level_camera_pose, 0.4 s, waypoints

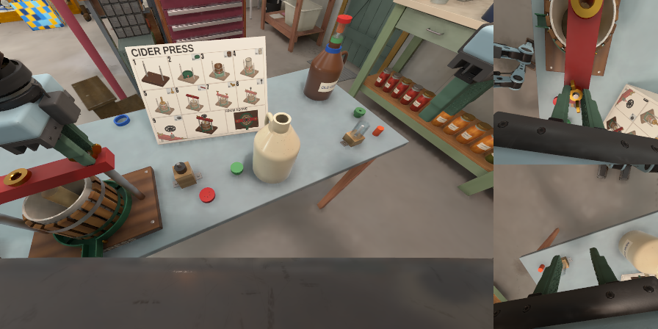R 347 200 251, 0 100 0, -95 0 -30, 46. L -301 257 198, 1 100 0, -27 0 96, 18. Base. Head 0 56. Camera 1249, 0 83 56, 100 0 0
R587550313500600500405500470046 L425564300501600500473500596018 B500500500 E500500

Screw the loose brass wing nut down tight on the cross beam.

R587550313500600500405500470047 L424564300501600500523500597000 E499500
